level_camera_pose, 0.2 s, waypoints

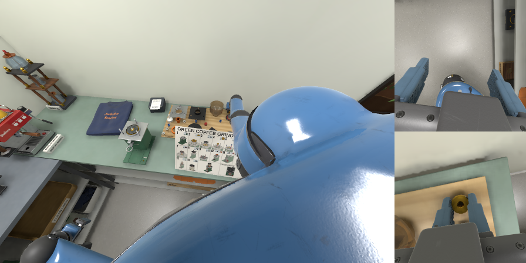R 275 800 768, 7 90 43, 99 0 -15, 25. L -517 716 -39, -32 94 12, 37 1 93, 94. Base. Head -38 55. Camera 1636, 0 82 57, 100 0 0
R569700442507590543599500485025 L371679240468594512537501593094 B500500500 E500500

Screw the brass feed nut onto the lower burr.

R569695444506591541599498488017
